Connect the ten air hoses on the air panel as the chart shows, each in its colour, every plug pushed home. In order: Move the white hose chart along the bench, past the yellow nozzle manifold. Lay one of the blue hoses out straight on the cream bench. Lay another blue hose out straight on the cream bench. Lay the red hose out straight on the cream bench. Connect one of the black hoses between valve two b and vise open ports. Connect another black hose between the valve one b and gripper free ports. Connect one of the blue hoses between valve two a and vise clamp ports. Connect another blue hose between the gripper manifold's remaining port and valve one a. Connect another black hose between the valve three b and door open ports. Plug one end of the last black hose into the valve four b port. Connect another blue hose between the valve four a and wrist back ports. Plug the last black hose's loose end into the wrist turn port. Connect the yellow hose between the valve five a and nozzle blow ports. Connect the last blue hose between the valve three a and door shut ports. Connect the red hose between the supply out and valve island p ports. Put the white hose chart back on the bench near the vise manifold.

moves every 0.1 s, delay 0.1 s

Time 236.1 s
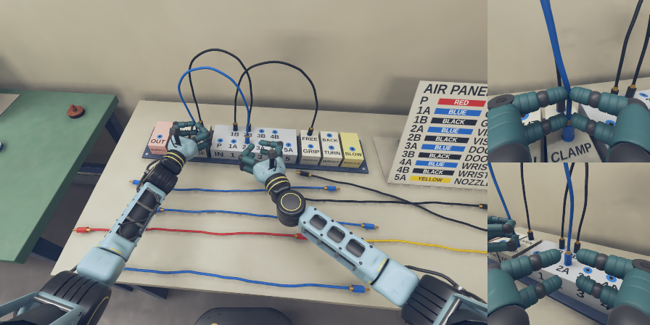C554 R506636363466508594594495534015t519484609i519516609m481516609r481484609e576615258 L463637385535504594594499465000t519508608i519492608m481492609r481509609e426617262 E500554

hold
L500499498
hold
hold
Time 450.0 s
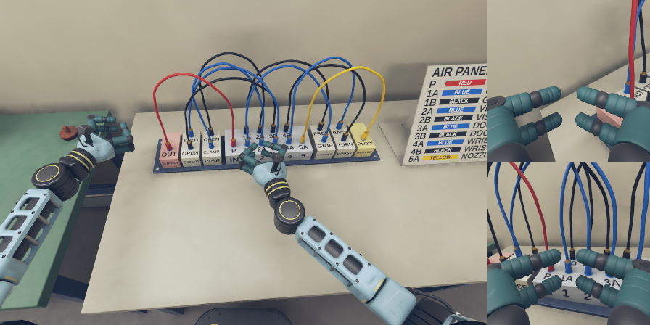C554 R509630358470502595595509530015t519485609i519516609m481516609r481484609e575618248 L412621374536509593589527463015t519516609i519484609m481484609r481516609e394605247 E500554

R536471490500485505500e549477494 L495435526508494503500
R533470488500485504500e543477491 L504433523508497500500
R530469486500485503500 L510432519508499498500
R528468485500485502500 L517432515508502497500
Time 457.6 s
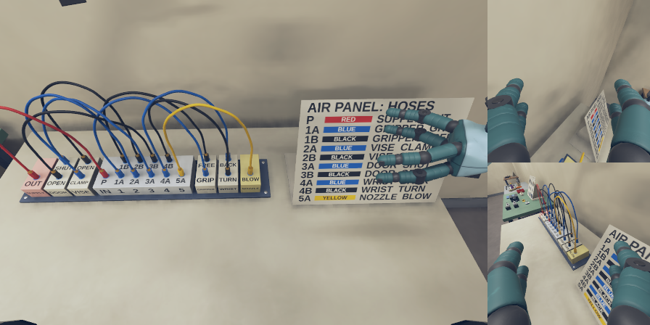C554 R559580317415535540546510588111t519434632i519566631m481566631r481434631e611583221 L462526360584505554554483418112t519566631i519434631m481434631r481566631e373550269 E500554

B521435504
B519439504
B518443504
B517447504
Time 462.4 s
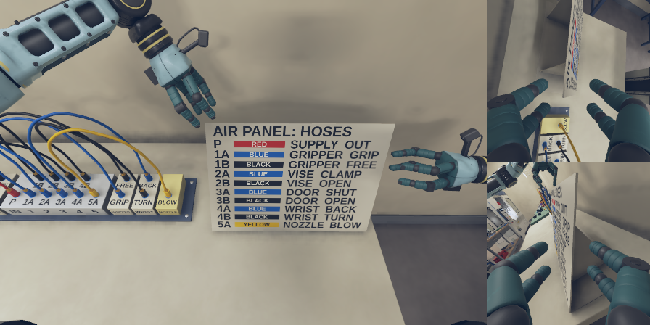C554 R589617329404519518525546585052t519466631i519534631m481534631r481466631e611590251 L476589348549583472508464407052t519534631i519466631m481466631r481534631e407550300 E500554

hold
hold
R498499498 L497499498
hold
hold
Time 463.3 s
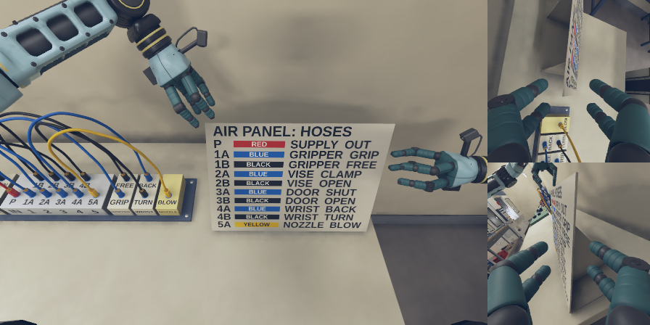C554 R589617329404519518525546585051t519466631i519534631m481534631r481466631e611590251 L476589348549583472508464407052t519534631i519466631m481466631r481533631e406550300 E500554

R466505505t500505500i500495500m500495500r500505500 L521535488t500495500i500505500
R464506505t500505500i500495500m500495500r500505500 L519533488t500495500i500505500m500505500r500495500
R469505504t500505500i500495500m500495500r500505500e497507498 L515527489t500495500i500505500m500505500
R475504503t500506500i500495500m500495500r500505500 L511520492t500495500i500505500m500505500r500496500
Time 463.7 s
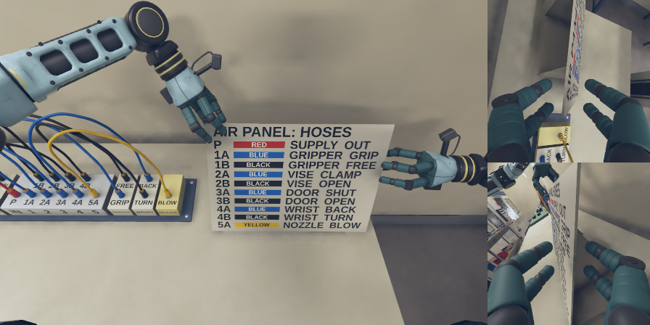C554 R579620331404520518525547585039t519473631i519528631m481528631r481472631e610593250 L482600345549583472508464407039t519527631i519472631m481472631r481528631e407554300 E500554

R485501501t500506500i500495500m500495500r500505500 L507512495t500495500i500505500m500505500r500496500
R492500500t500506500i500495500m500495500r500505500 L503505497t500495500i500505500m500505500r500496500
Rt500506500i500495500m500495500r500505500 Lt500495500i500505500m500505500r500496500
Rt500506500i500495500m500495500r500505500 Lt500495500i500505500m500504500r500496500
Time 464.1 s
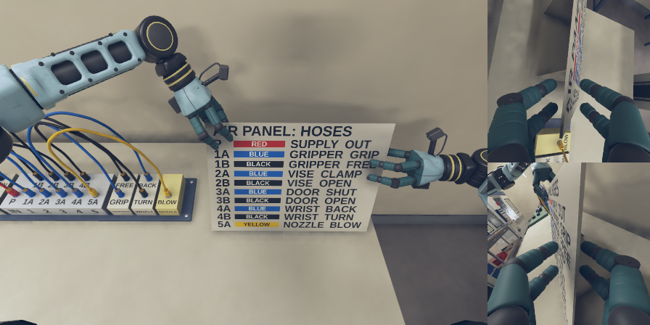C554 R574620332404520518525547585026t519480631i519522631m481522631r481478631e609593249 L485604343549583472508464407027t519521631i519478631m481478631r481523631e408556300 E500554

Rt500506500i500495500m500495500r500505500 Lt500495500i500505500m500504500r500496500
Rt500506500i500495500m500495500r500505500 Lt500495500i500505500m500504500r500496500
Rt500506500i500495500m500495500r500505500 Lt500495500i500505500m500504500r500496500
Rt500506500i500495500m500495500r500505500 Lt500495500i500505500m500504500r500496500
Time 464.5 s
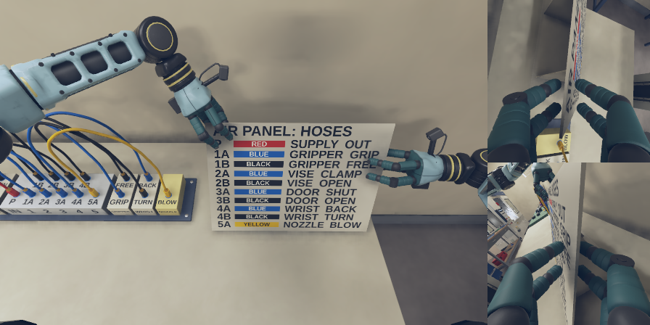C554 R574620332404520518525547585012t519488631i519517631m481517631r481484631e609593249 L485604343549583472508465407015t519515631i519483631m481482631r481519631e408556300 E500554

Rt500506500i500495500m500495500r500505500 Lt500495500i500505500m500504500r500496500
Rt500501500i500495500m500495500r500505500 Lt500495500i500505500m500504500r500496500
Ri500495500m500495500r500505500 Lt500495500i500505500m500504500r500496500
Rt500499499i500495500m500495500r500505500 Lt500499500i500505500m500504500r500501500
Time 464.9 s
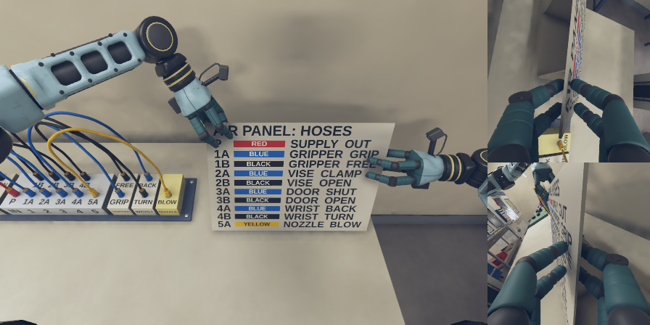C554 R574620332404520518525547585003t519492632i519511631m481511631r481490631e609593249 L485604343549583473508465407004t519509631i519489631m481487631r481514631e408556300 E500554

Ri500495500m500495500r500505500 Li500505500m500504500
Rt500508497i500491496m500491496r500509496 Li500500501m500504500
Rt500521489i500472482m500472482r500528482 Lt500491496i500510495m500509496r500489496
Rt500531479i500459464m500459464r500541463 Lt500478488i500529481m500527483r500469484
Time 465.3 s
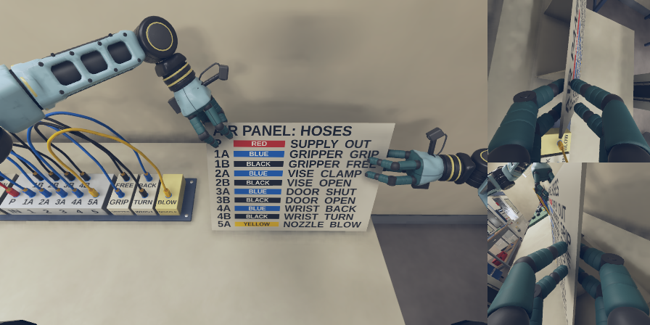C554 R574620332404520518525547585000t519493631i519508631m481508631r481493631e609593249 L485604343549583472508465407001t519509631i519492632m481491631r481515631e408556300 E500554

Rt500532476i500457458m500457458r500543458 Lt500468478i500541463m500539466r500457467
Rr500542460 Lt500467475i500543459m500541462r500462467
R500497499i500457458 L499497499i500543458
R500494499t500530478 L498493499500500500500m500541461r500464468
R500487499r500541461 L498486499t500469477
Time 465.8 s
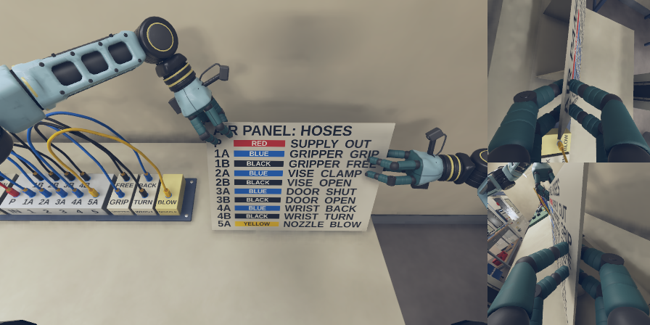C554 R574620332403519518525547585000t519495629i519507631m481507631r481495630e609593249 L485604343549583472507464407000t519505630i519494630m481493630r481505628e408556300 E500554

R500479498e502498499 L498478498e501489501
R500471498e508490496 L498471498e501485501
R500466498e509487496 L498466498
R500465498e510485497 L498465499
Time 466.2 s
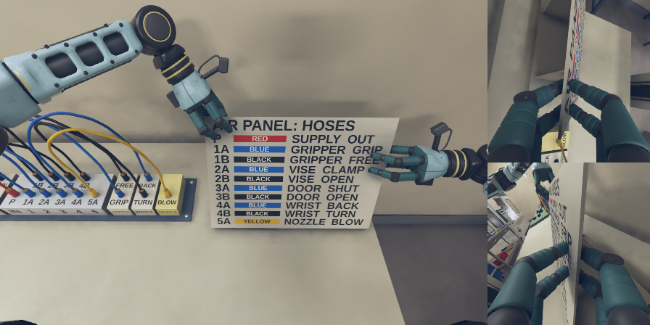C554 R574615332404519518525547585000t519495629i519507631m481507631r481495630e610592248 L485599343549583472507464407000t519505630i519494630m481493630r481505628e408553300 E500554

R500466498e508487498 L498466499
R500473498 L498473499
hold
L498492499
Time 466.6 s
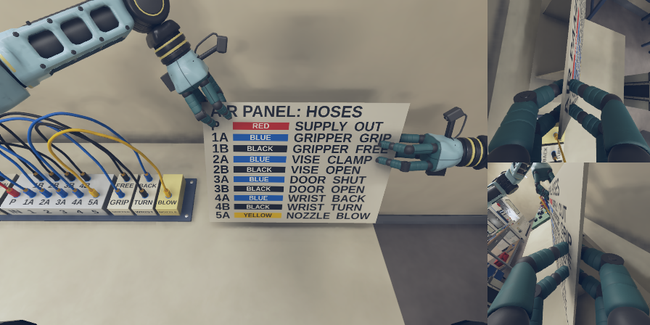C554 R574605332404520518525547585000t519495629i519507631m481507631r481495630e613588247 L485589343549583472507465407000t519505630i519494630m481493630r481505628e408548300 E500554

hold
R499498499
hold
B499500500
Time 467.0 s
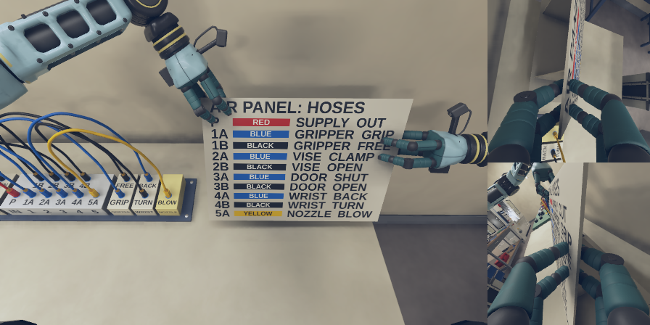C554 R574603332403519518525547585000t519495629i519507631m481507631r481495630e614588247 L485587343549583472507464407000t519505630i519494630m481493630r481505628e408548300 E500554

B493501500
B480504500
B466507500
B453510499
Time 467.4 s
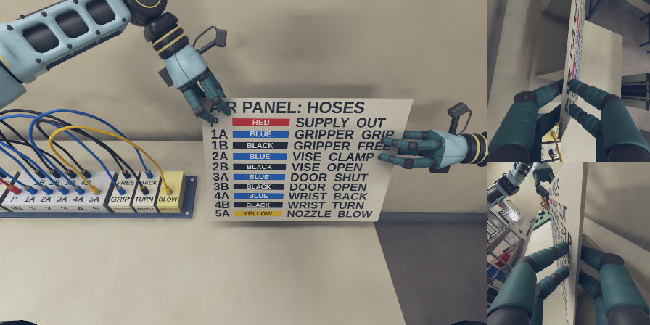C555 R573603331403519518525547585000t519495629i519507631m481507631r481495630e614587246 L485587342549583472507464407000t519505630i519494630m481493630r481505628e408547299 E500554

B444511499
B438512499
Lt500470478i500543457 B438512500
B441512500
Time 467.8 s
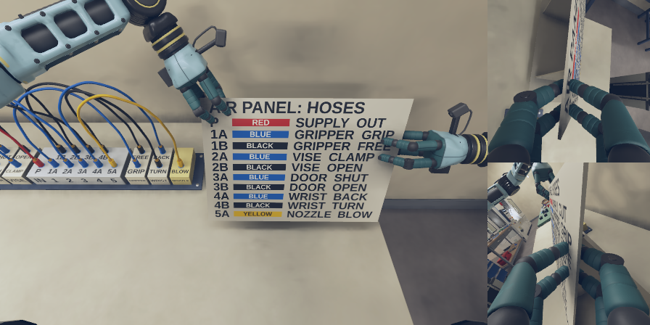C554 R574603332403519518525546585000t519495629i519507631m481507631r481495630e615587250 L485586343549583472507465407000t519505630i519494630m481493630r481505628e408548304 E500554

Ri500457457m500457457r500541462 B447511499
B457509499
B470506500
B485503500
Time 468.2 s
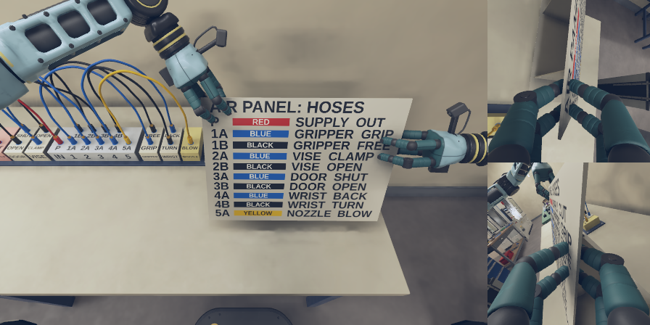C554 R574603333404519518525546585000t519495629i519507631m481507630r481495630e614588250 L485587344549583472507465407000t519506630i519494630m481494630r481505628e409548304 E500554

B495503499
B500507498
R500500501 B499515497
B498523496
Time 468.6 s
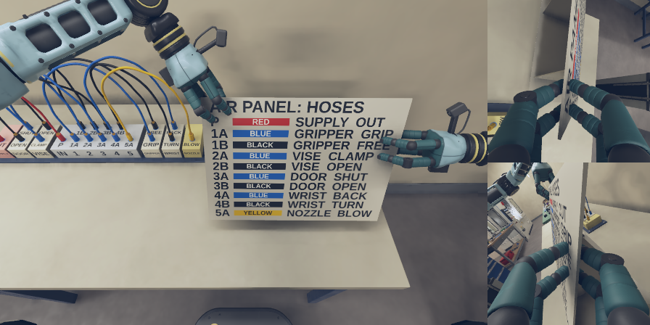C555 R573604332403519518525547585000t519495629i519507631m481507630r481495630e613588247 L485587344548583472507464407000t519506630i519494630m481493630r481505628e408548300 E500554

B496530495
B495537493
B495543491
B495549490
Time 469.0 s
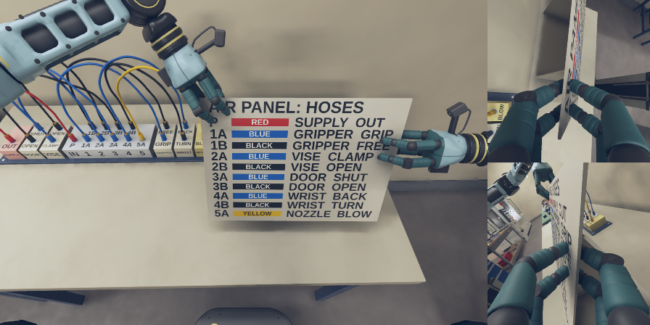C554 R573603332404519518525547585000t519495629i519507631m481507630r481495630e616587248 L484587343549583472507465407000t519506630i519494630m481493630r481505628e409548300 E500554

B494554490
B493560489
B492564487
B492568486
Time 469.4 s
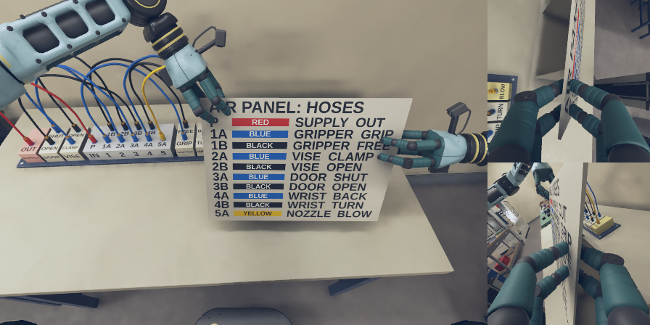C554 R573603332403519518525547585000t519495629i519507631m481507630r481495630e616587247 L484587343549583472507464407000t519506630i519494630m481493630r481505628e410548300 E500554

Ri500457456r500540463 Li500543456r500464469 B492571486
B492573486
B492575486
B492576485
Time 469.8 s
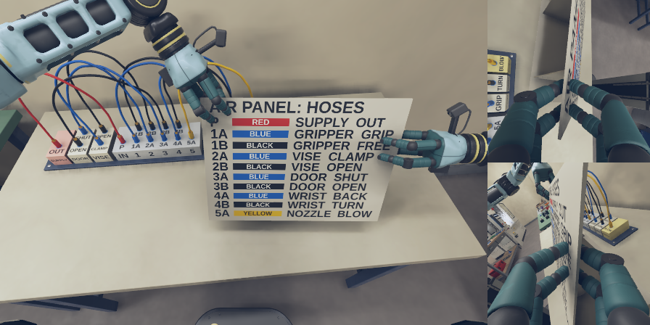C554 R574603332404519518525547585000t519495629i519507630m481507630r481495630e617588248 L485587343549583472507464407000t519506630i519494630m481494630r481505628e411548300 E500554

B492576485
B491574485
B492573486
B492571486
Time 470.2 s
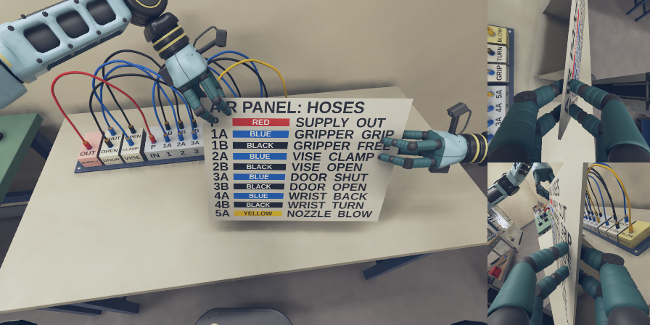C554 R574603332404520518525547585000t519495629i519507630m481507630r481495630e618588248 L485587343549583472507464407000t519506630i519494630m481494630r481505628e412548300 E500554

B492568487
B492564487
B493560488
B494556489
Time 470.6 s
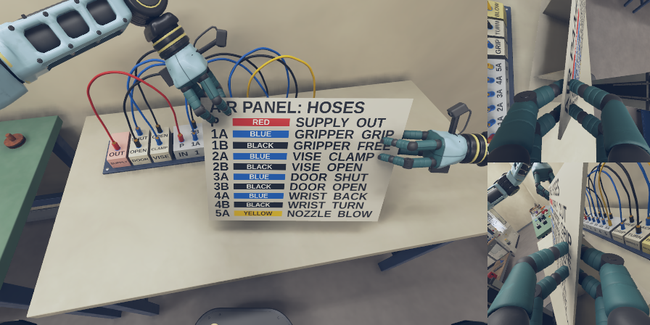C554 R574603332404520518525547585000t519495629i519507630m481507630r481495630e617588248 L485587343549583472507464407000t519506630i519494630m481494630r481505628e411548300 E500554

B495550491
B495544492
B495538493
B496531493
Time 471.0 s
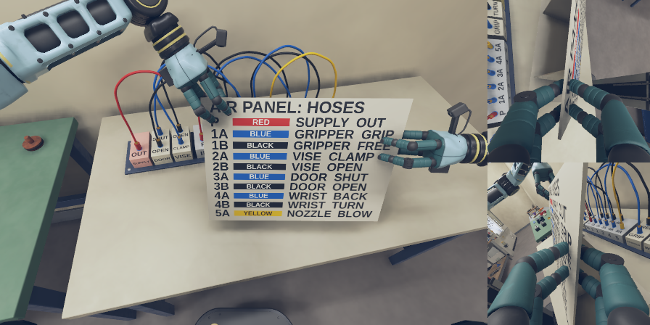C554 R574603332404520518525547585000t519495629i519507630m481507630r481495630e617588247 L485587343549583472507464407000t519506630i519494630m481494630r481505628e411548300 E500554

Lt500470479i500543455 B497523495
Rt500529479m500457456r500540464 B498516497
B499509498
hold
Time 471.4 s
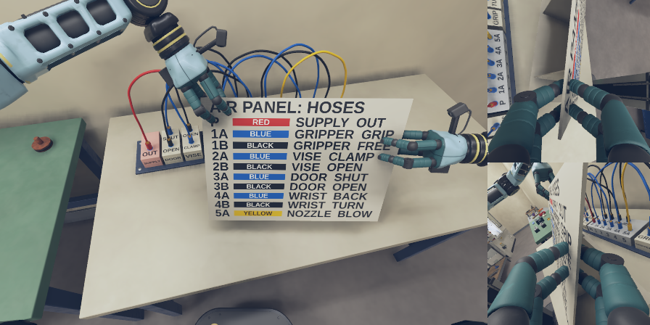C554 R574603332404520518525547585000t519495629i519507630m481507630r481495630e615588247 L485587343549583472507464407000t519506630i519494630m481494630r481505628e409548300 E500554

hold
hold
hold
hold
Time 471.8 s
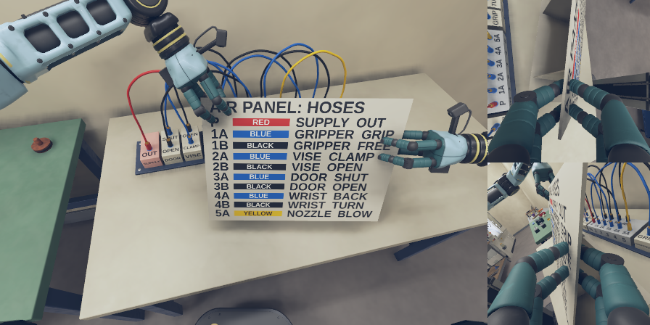C554 R574603332403519518525547585000t519495629i519507630m481507630r481495630e613588247 L485587343549583472507464407000t519506630i519494630m481494630r481505628e408548300 E500554

hold
R481501496500500500500 L481502496
R463504492 L463504493
R448506489 L448506490
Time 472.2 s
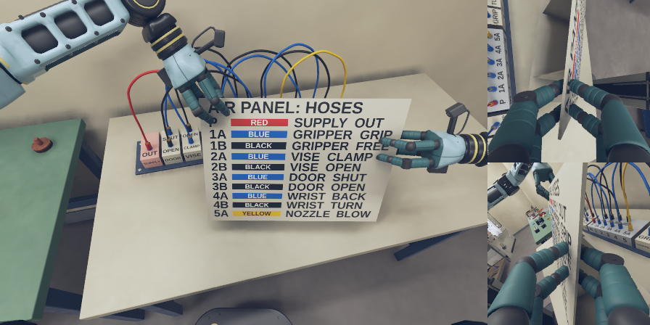C554 R571603332403519518525547585000t519495629i519507630m481507630r481495630e613588246 L482587343549583472507464407000t519506630i519494630m481494630r481505628e407548300 E500554

R441506488 L441506488
R441506488 L440506488
R442506488 L441507489e470503476
R443507489 L442507489e472502475
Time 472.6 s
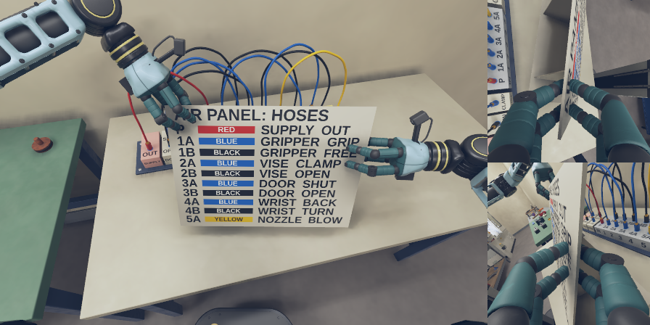C554 R554606329403520517525547585000t519495629i519506630m481507630r481495630e612591243 L465590340549583473507465407000t519506630i519494630m481494630r481505628e396550293 E500554

R443507488 L442507489e475501476
R442507488 L442507489e477503476
R442506488 L442506489e480502477
R442506488 L442507489
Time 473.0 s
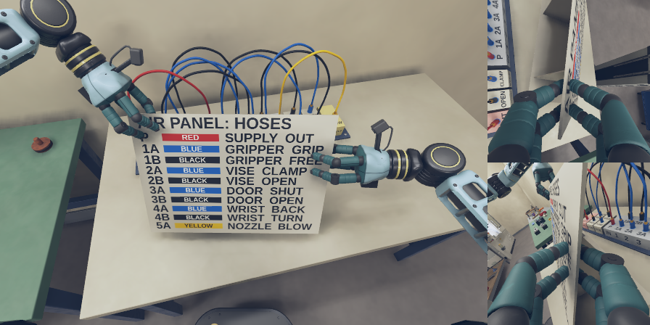C554 R535608326403519517525547585000t519495629i519506630m481507630r481495630e609595242 L446592337549583472507465407000t519506630i519494630m481494630r481505628e387551284 E500554

R443507488 L442507489
R443508489 L443508489
R446510489 L445511489
R457516491e485513509 L456517491
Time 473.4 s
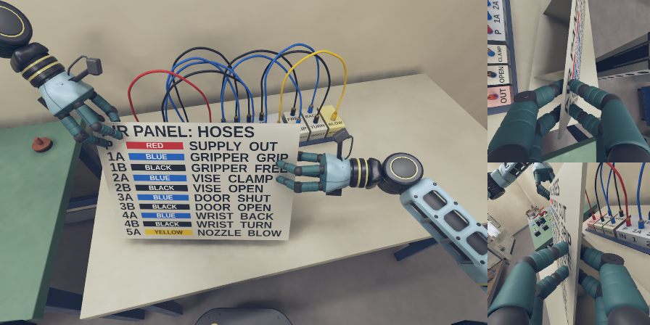C554 R516611323403519517525547585000t519495629i519506630m481507630r481495630e605600245 L428595334549583472507465407000t519506630i519494630m481494630r481505628e381552276 E500554

R470522493 L470522494t500471480i500543454
R484524496 L484523496
R494521497i500457455m500457455r500540465 L494520498
R499514498 L499512498
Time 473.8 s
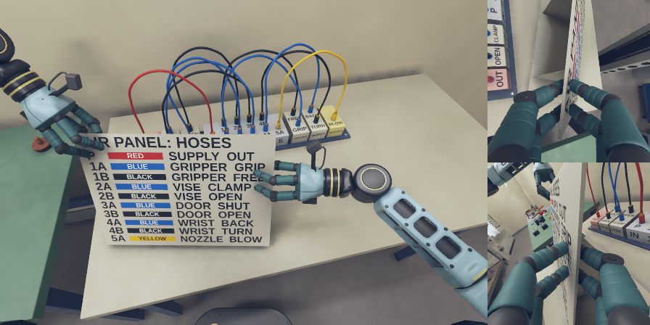C554 R507618322403519517524546585000t519495629i519506630m481507630r481495630e600604247 L418602333549582472507464407000t519506630i519494630m481494630r481505628e378554272 E500554

L501506498
hold
hold
hold
hold
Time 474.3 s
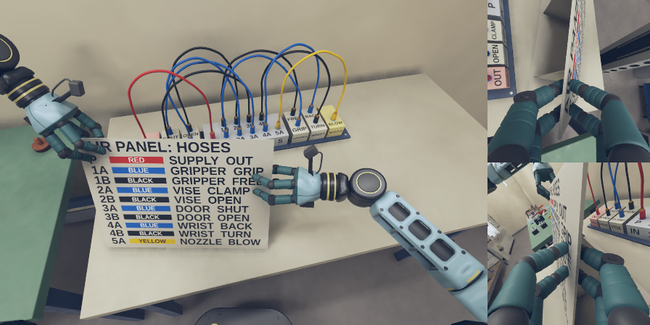C554 R506620321403519517524547585000t519495629i519506630m481506630r481494630e599606246 L417604333549583472507464407000t519506630i519494630m481494629r481505628e378555272 E500554

hold
R503500499
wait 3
Rt500516491i500473482m500473482r500523486 Lt500484492i500528481m500525484r500479487
Rt499500500i500501500m500501500r500501500 Lt499500500i500501500m500499500r500500501
Rt500498500i500502500m500502500r500498500 Lt500502500i500498500m500498500r500502500
Rt500496500i500504500m500504500r500496500 Lt500504500i500496500m500496500r500504500
Rt500490500i500510500m500510500r500489500 Lt500511500i500489500m500490500r500512501
R501500500t500474500i500523499m500523499r500475499 Lt500526500i500474499m500475500r500528502
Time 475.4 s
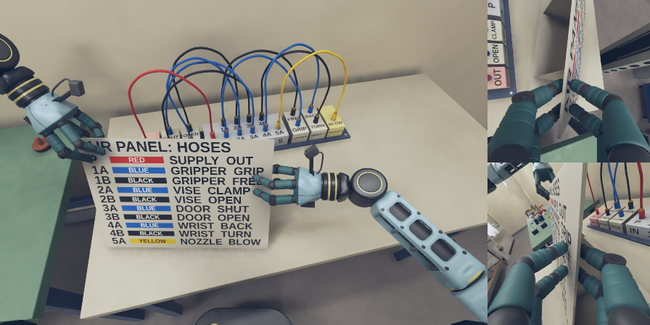C554 R507620322403519517525547585002t518491630i519510631m481510631r481491631e599605246 L417604333549583472507464407002t518509630i519491631m481490630r481508628e378555272 E500554

Rt500468501i500531500m500531500r500468500 Lt500532500i500468500m500469501r500534502
Rr500475500 Lt500523500i500476500r500524501
hold
hold
